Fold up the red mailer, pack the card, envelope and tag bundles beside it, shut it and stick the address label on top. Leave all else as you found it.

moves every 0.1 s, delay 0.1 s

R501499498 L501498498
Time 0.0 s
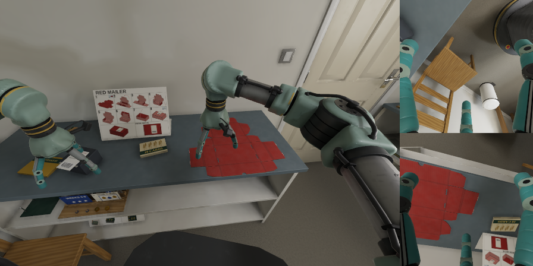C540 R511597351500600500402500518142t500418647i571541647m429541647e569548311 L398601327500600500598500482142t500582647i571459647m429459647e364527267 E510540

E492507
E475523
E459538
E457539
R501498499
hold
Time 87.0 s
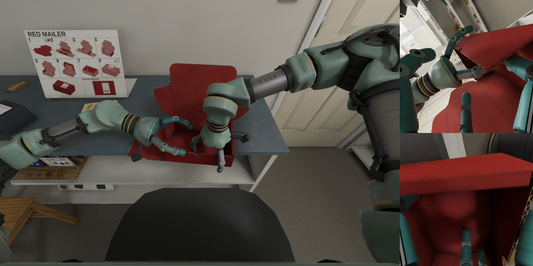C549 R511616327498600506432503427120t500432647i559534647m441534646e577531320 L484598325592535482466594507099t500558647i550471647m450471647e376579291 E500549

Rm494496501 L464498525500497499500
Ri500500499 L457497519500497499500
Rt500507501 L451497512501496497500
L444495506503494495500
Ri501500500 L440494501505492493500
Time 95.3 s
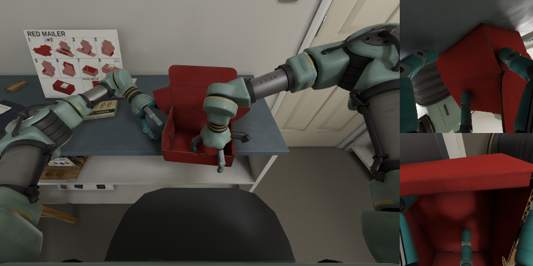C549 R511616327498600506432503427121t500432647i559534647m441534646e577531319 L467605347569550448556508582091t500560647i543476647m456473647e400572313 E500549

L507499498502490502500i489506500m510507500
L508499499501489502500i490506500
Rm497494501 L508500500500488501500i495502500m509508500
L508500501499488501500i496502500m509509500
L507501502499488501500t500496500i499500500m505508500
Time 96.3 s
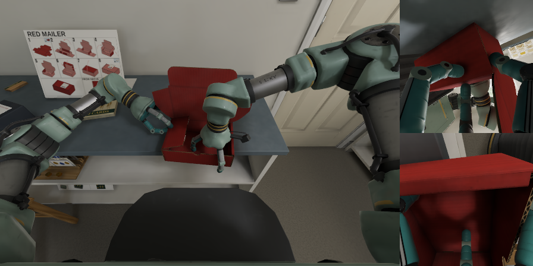C549 R511616327498600506432503427121t500432647i559534647m441534646e577531320 L471604348581549467532510594038t500545646i509494637m477487642e392579305 E500549

R502513499 L506500502499490503500t500486497i498502502m509505498
R502511499 L507500502500491504500t500492499i502500505m503501501
R502510499m497495502 L509500502501491505500t500498500i507497506m496499502
L509502500506491506500
R501510499t500510501 L510504498512492507500m497500501
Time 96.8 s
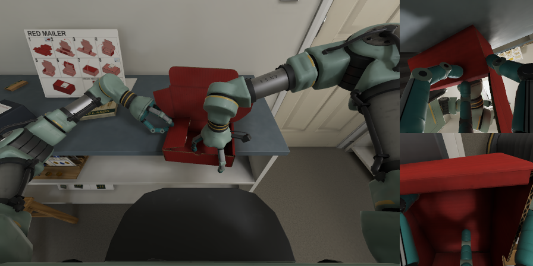C549 R512615327498600505432502427121t500431647i559534647m441534647e578531319 L472603349582552475522511597039t500540646i511490640m477485644e390579303 E500549

R501510499m497495501 L510506497518492507500
L510508496519493507500
L510507497515494505500
Rm497496500 Lt500501500i505500504
Rt500507501 Lm502499501
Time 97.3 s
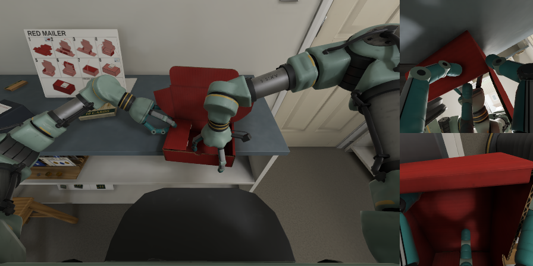C549 R512615327498600504432502427119t500434647i559534647m440533647e578531319 L473604349578562495513492599044t500541646i515492642m472486645e384578298 E500549

Lm503499500
Rm499497500 Lt500499500i500498502m504500500
Rt500505501m500498500
R501509499496500499500t500500501i504502500m496500500
R503505501496500506500t500491501i511506500m488506500
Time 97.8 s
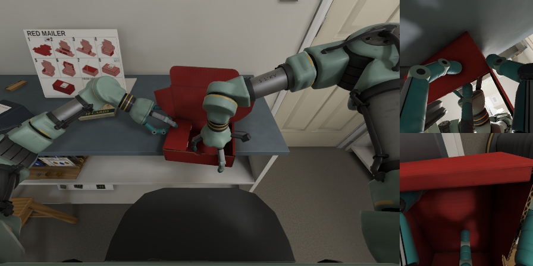C549 R511615327499600504431502427120t500434647i559534647m439533646e578531319 L473604349578562496512491599044t500541646i516493642m472486645e383578298 E500549

R505500502496499513500t500487501i511507500m485508500
R506496504496498520500i507504500m489508499
R507493505496498525500t500493500m500503500 L505503499500500500500
R504492504496499527500t500497499m504501500 Lm504499499
R500493503497501528500t500499500 Lt500501500i501498501m503498499
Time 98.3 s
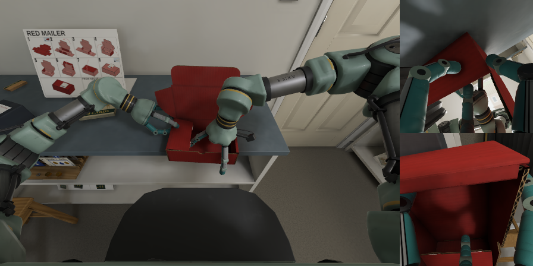C549 R512612327478598503433487427142t500421648i571541647m428541647e592536315 L474605349578562496512491599045t500541646i516491643m470487646e384579298 E500549

R496494502497502528500m501500500 Li502498502m503498500
R494494502498503527500 Lt500502500m503497500
R490496502498503523500 Lt500494500i516490503m500496501
R487498502498504517500m496503498 Li517488502m501495501
R483501502497504508500m493503497 Li512492501
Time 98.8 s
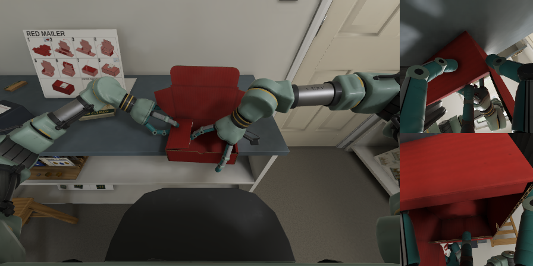C549 R509609328453588505436470429142t500414645i571541647m435539649e604545309 L473604349579561496512491599053t500539646i525486646m466486645e383579298 E500549

R481504502497505500500t500508503m490504496 L502503498500500500500t500496500i503498500m504496502
R480507501496504491500m487505495 L501503500498504496500t500495500m506496502
R482510500496504485500t500509503m486506494e457482522 L500502503495508491500i498502500m508496501
R484511499495503481500t500510504m487506494 L500500505493511487500t500495500m509496500
R486512499495504479500t500511504m490505495 L500499506493513484500
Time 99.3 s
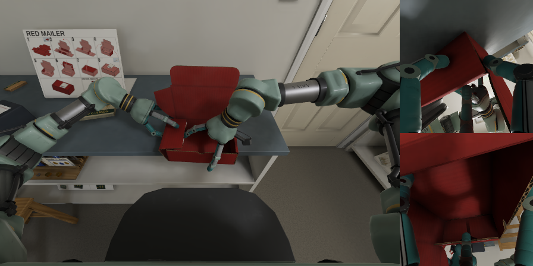C549 R504610329464593507428477434142t500413645i571541647m428540646e593540315 L473604350583555488518494598058t500536647i533481647m468481648e385580299 E500549

R484512498494504478500m493504496 L501498505495514483500t500496499i497502499m507499499
R482512498495504479500t500511504m496503498 L501498505497514482500i495504499m505501499
R482510498496503484500t500511504m499502499 L500498504499513483500t500498499i493505499m505502499
Rt500511504m501501501 L501498502500509488500i492507499
Rt500511504m503500501 Lt500499500i491508499m505503499
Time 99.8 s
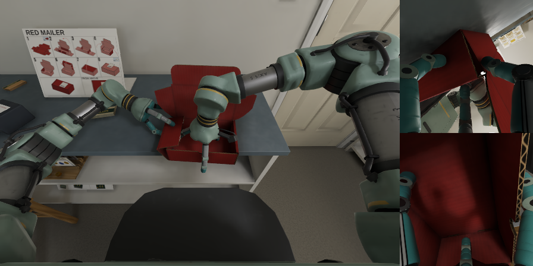C549 R499614329489599504421494439142t500416646i571541647m422544643e574534320 L473604351588537471533494594058t500534647i535478647m470480648e392583302 E500549

Rt500511504m504499502 L503497499i491509499
Rt500511504m504498502 Lt500499500i490509498m505503498
Rm503498502 Li490510498
R501499499500500500500t500511504m503498502 L501499499500500500500t500499499i489509497m506502498
Rm503498501 Li489509497
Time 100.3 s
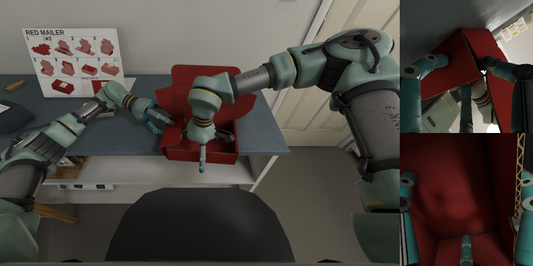C549 R498614329492600504420496440142t500417647i571541647m428542646e570533321 L473604351589534469536493593056t500535647i533481647m470482647e394583304 E500549

Rt500511503 Li489509496
Rt500507502
Rt500505501 Li490507497
R499500498t500504501 Lm506501498
R496501497498500502500t500503500m499501499 L503497499501502497500i490505498
R492502495498499503500t500502500 L504495499502504494500
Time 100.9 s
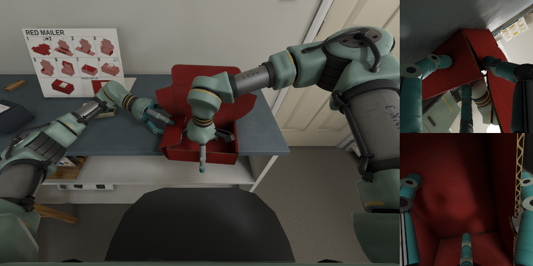C549 R499614329492600505420497440142t500422648i571541647m430540647e569532320 L472604351588534468536493593054t500535646i531484646m469483646e394583304 E500549

R488503496498499505500t500502500m498501499 L505495499502504493500
R486502497500499506500t500503501 L504496499502502495500
R485502499501499507500 L504497499t500498500i493503498m505500499
R486502499501499508500 Li496501499m503500500
R489502499t500508504m499501500 Li498500499m502500500
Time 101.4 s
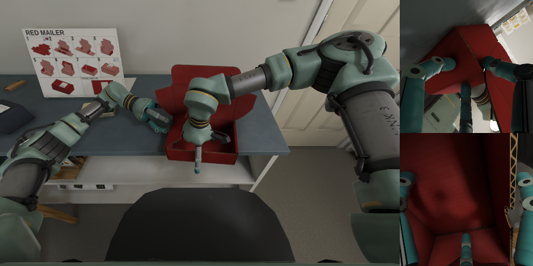C549 R494614329488599506420494440142t500414645i571541647m432538648e568534321 L473603351589530466539489592047t500534646i524486645m473483645e396584305 E500549

R492502499500499505500t500509504m496504499 Li500499500m501500501
Rt500511505m494506498 Lt500499500i501499500
Rt500512505m492507496 Li502499501m500500501
Rt500512505m491508495 L503501498i502498501m499501501
Rt500513505m490508495 L503504498t500500501i503498502m499501501
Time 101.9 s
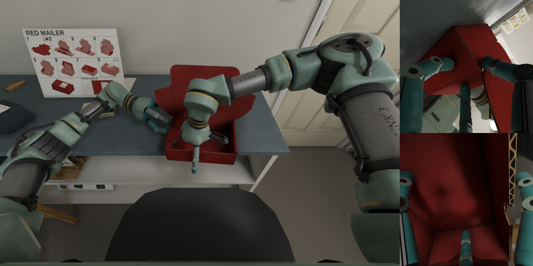C549 R493614329486599507420493441142t500414645i571541647m435537649e568535322 L473603352589530466539489592048t500534646i525485645m473482646e396584305 E500549

Rm489509494 L503506498i504498502m498501501
Rt500513505m488510493 L503508498i505498502m498501501
Rt500514505m487510493 L503509498t500500499
Rm486511492 L503509498i502499500
Rm485511492 L503510498t500500499
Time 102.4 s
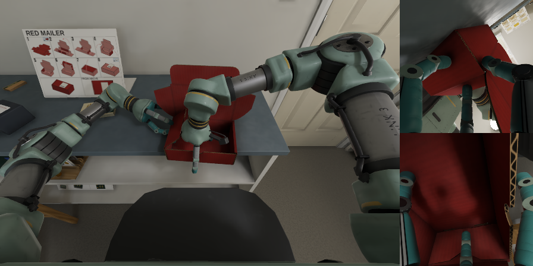C549 R493614329486599508420493440142t500415646i571541647m434538649e568535322 L472604352589528465539489591055t500535647i530482647m466484647e396585305 E500549

Rm485512491 L504510498m504499501
Rt500514504m484512491 L504509498m506499500
Rm483513490 Lm509499500
Rm482513490
Rm481514489 Lm512500500
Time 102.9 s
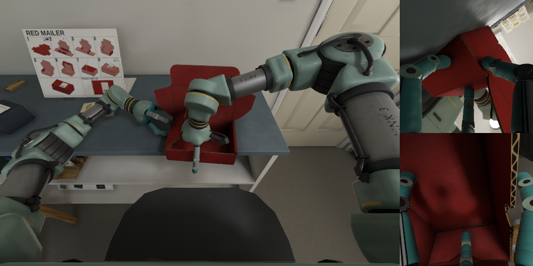C549 R493614329486599508420493440142t500416646i571541647m433538648e568535322 L472606352590527465539489591058t500535646i531482647m462484647e397585306 E500549

Rt500514505 Lm514500499
Rt500514505m480514488 Lm515500499
R495503499t500513503i497499500m489508493 Lt500502500i501499500m515499499
R503502499498497502500t500516501i490494500m504499497 Lm516499499
R512501500498496500500t500515501i490494500m506497498 Lm517499498
R522500501498494498500t500515501i492495499m507496499 Lm518498498
R528500500497494497500t500513503i490494502m512493503 Lm519498498
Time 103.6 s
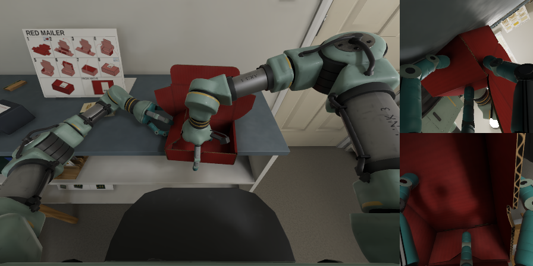C549 R495614330486599508422494438130t500423645i561535647m438536646e570534321 L473606352590527465539490591060t500537646i531482647m462484647e398585305 E500549

R530499499497493498500t500522503i476486502m525485502 Lm520498497
R529499498497493498500t500528501i465480498m536479498 Lm521498497
R526499498498492498500t500519500i476486498m524486498 Lm521497496
R524499498497493498500t500516498i481485495m513493496 Lm521497496
R521498497497494496500t500511497i489490495m503499497
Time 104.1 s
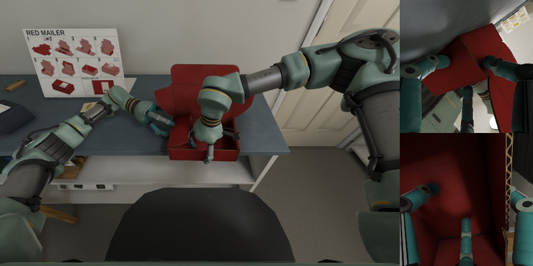C549 R505614330490599505428496431065t500453648i535522648m472516647e577532319 L473606352590528465539490592058t500537646i532481647m466482647e397586306 E500549

R520497495497495495500i496496497m499500499 L500504498m520498495
R517499494497496494500t500495500i513506501m486508502 Lm520499495
R514501495497497494500t500484501i524513501m479512502 L500504498
R510503496t500476501i526515501m475515501
Rt500478500i520512500m478513500
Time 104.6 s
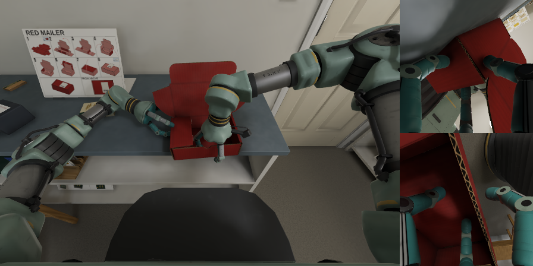C549 R512614328497600501432498427083t500450646i544525647m459524647e579531318 L473606351590528465539490592057t500537646i532481647m469481647e397586305 E500549

Rt500486500
Lm518500496
L501499499500500500500
hold
Lt500499501m518501496
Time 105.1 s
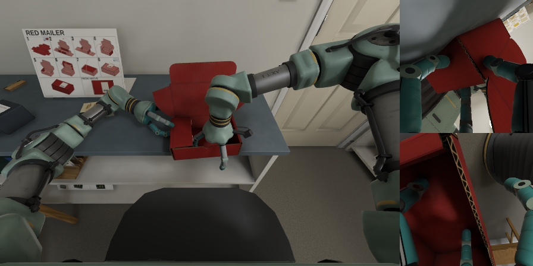C549 R513614327498600500432498426120t500432647i559534646m441534647e579531318 L473606351590528465539490592057t500537646i532481647m470480647e397586305 E500549

Lm516502496
Lm514502496
Lt500500499
R501501499 L500505499501500502500i499501499m513503496
R502505499501500499500 L499509498502500503500m512503496
R503510499 L501507498502499503500t500499500m512504497
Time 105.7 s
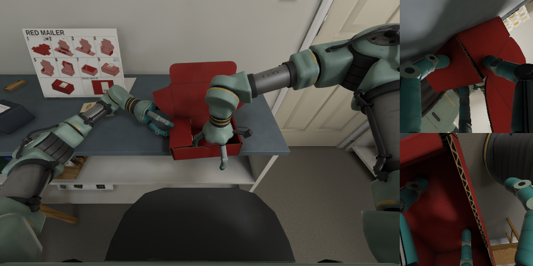C549 R513614327498600500432499426120t500432647i559534646m441534647e579531318 L473605351589527465539490591056t500537646i531482646m471480646e398585306 E500549

R503515499501500498500 L503500498502498503500m512504497
R503517499500500499500 L506494499501495505500i501500501
L507491499499493508500
Rm500499501 L506492499497491512500m512502497
L505494499494490516500t500498500i499500500m509502498
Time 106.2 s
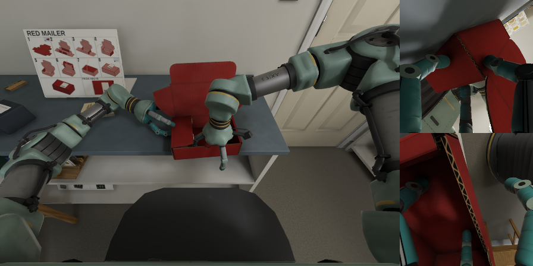C549 R513615329498600504432502427120t500432646i559534646m441535646e579531319 L474605352589533469536492593056t500538647i533482647m473482646e395584305 E500549

L503496499493488519500
Rm500498502 L503498499493487521500t500497500m504502499
Rt500499501 L503500499498487519500m502502500
L503503499505489516500m501502500
L503505499511491512500t500498499m499501500
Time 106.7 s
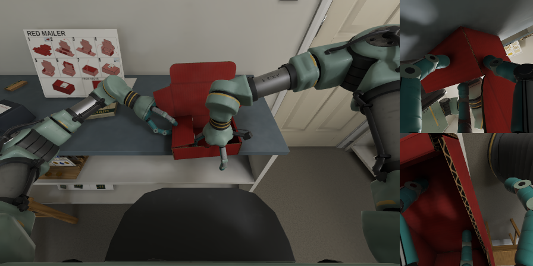C549 R513615329498600505432502427120t500432646i559534646m441535646e579531319 L475604352583552479522505598053t500536647i532482647m476481645e390579304 E500549

Rt500499501m500497502 L503506498515492511500m499502500
L504507498514494508500m500503500
Rt500499501 Lm502503501
hold
hold
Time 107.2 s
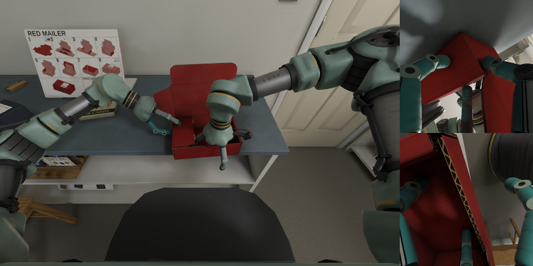C549 R513615329498600505432502427120t500432647i559534646m441535647e580531319 L475604352578562494514492599057t500535646i532482647m466483646e386578301 E500549

Rm500497501 L504505500t500501500m508500501
Lm510500500
Lm511500500
L503505499501496503500
L503505499501491504500m513499499
L503505498501486505500m513499499
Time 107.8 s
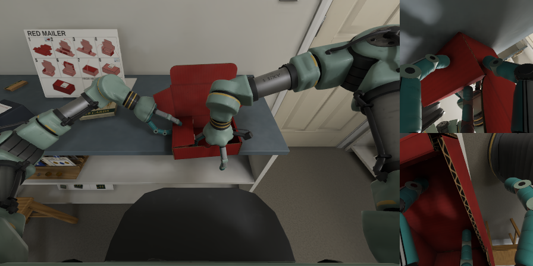C549 R513615329498600505432502427120t500432647i559534646m441535647e580531319 L475604352578562496512491599059t500536646i532482647m464483647e386578301 E500549

L503506498501483505500m514499499
R502510500m500496501 L504506498501485504500m514500499
R502500500 L504507499501489504500m514501499
R505491501 L504508500501494503500
R509482503496500499500 L504508500m514503499
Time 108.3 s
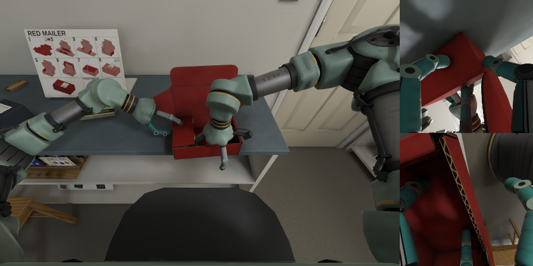C549 R513615329498600504433502426120t500432647i559534646m441534647e580531319 L475604352577563509496491600059t500536646i532482647m466479647e382578297 E500549

R511475506498499503500 Lm515505498
R510470507501497508500m500500499
R508473508502494514500t500501499m500502499
R506477510503492519500m500503499 Lm508505497
R504482514503491522500
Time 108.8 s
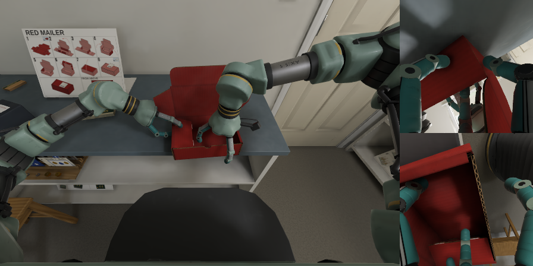C549 R516605331487599503436494423120t500432647i559534646m441533647e590528313 L476605351576564510494491599055t500536646i532482647m472481647e382578296 E500549

R503486515504491524500 Lm507505497
R503490513504493520500 Lm506504498
Lm506504498
Lm505504498
R500498501
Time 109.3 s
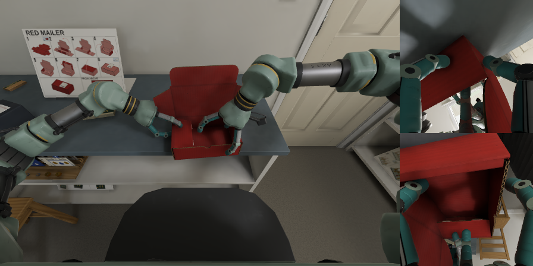C549 R516601335464593505446484417120t500432646i559534646m441534647e602535308 L475605351576565510494491599055t500536646i532482647m471482646e381578295 E500549

R500499500 Lm504504498
hold
hold
R500500499t500499500 Lm505502499
R495501500500498501500t500491500i508504500m492505500 Lm504502499
R489503501500497502500t500486500i512507500m488507500
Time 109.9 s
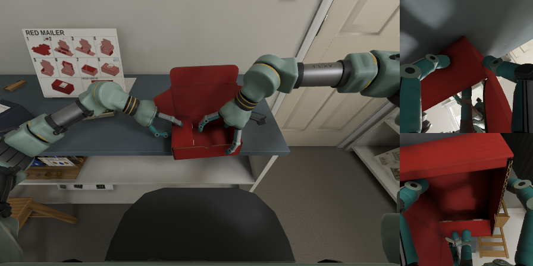C549 R516601336464593505446484417120t500432646i559534646m441534647e602536308 L475606351575565511494490599055t500536646i532482647m470483646e382578295 E500549

R485505502499496502500
R484507502499497502500 Lm504501500
R485511501498499501500
R488514500497502500500 Lm503501500
R490516498497504497500
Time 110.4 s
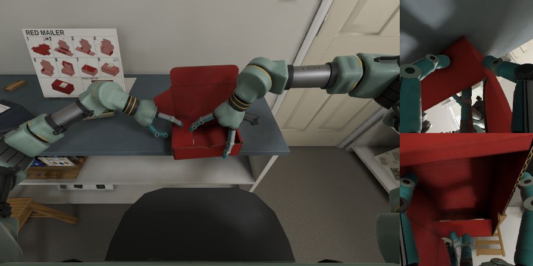C549 R510604336462592502449481416142t500418646i571541646m429541646e598539311 L475606351575565511494490599056t500536646i532482647m469483646e382578295 E500549

R493517497496506494500e481500510 Lm503501500
R494516495496507490500
R493515495496508487500 L501500499500500500500m503500500
R490514495497508483500 L500499499499503495500
R485513496499507480500 L500497500498506488500m499499500
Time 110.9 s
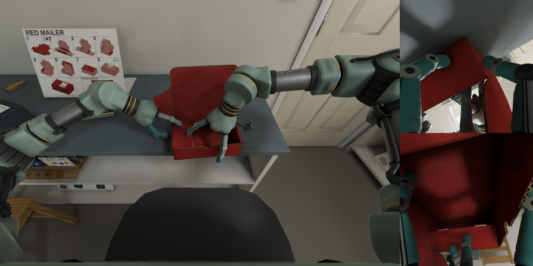C549 R507611335471596500441482421142t500418646i571541646m428543646e588537316 L475606351575565511494491599055t500536646i532482647m471483646e382578295 E500549

R483510496500505482500 L499497500496508483500m497499500
R482508496501504487500m501498501 L498496501496510480500
R482505496502502495500t500504502m501499501 L497496501498511480500
R484503496502502500500 L498496502500513481500
R485502497502500504500t500504502m498502499 L499496502503514482500
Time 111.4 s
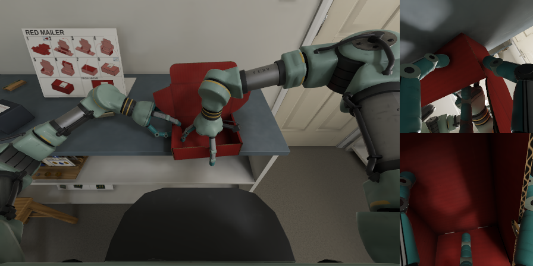C549 R502614335489599502433494426142t500416646i571541646m433537649e574533320 L475605351588547498505495600058t500536646i534482647m469482647e384585294 E500549

R486501497501500506500m495506497 L500497502504514483500i496500499
R489501497500499505500t500504502m491509496 L501498501504510487500i494501499
Rm488512495 Li492502499
Rt500507502m486514493
Rt500508503m483516492 Li491503500
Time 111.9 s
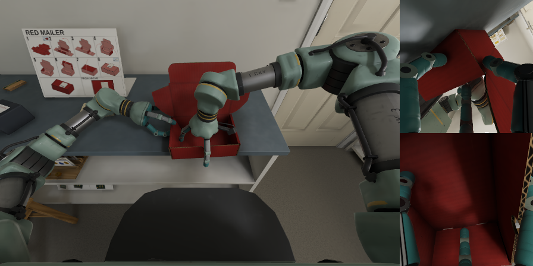C549 R499614334485599505432493427142t500415646i571541646m438531651e573534320 L473604352594532486518490598060t500536646i536480646m469482647e387588296 E500549

Rt500508503m482518490 L506500498500501498500i490503500
Rt500509503m480520489 L506502498i489504500
Rt500509503m479521487 L506504498i488504499
Rt500509503m477522486 L507506498
Rt500509503m476523485 L507506498i490505499
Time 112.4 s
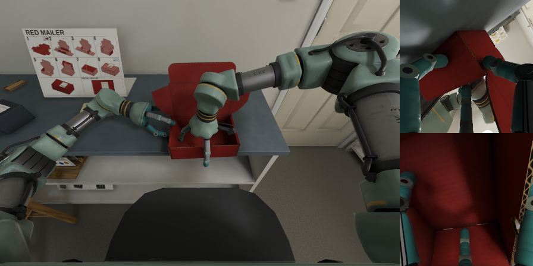C549 R499614334486599505432494427142t500416646i571541646m437533650e573534320 L473605352594532486519489598057t500536646i532480646m469482647e388589296 E500549

Rt500509503m476524484 L508507498i491504500
Rm476524483 L508507498i493504501
Rt500509503m476524482 L508507498i495504501
R495501497t500510503m476523482 L508506498i498504502
Rm476523482 Li500504502m505499499
